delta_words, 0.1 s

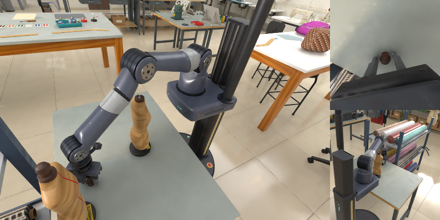R -248 688 325, 0 100 0, 100 0 -9, 43. Base. Camera 1448, 6 65 76, 100 -9 0

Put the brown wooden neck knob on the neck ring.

R left 1 down 1 near 1 tipaway 0 B500500500
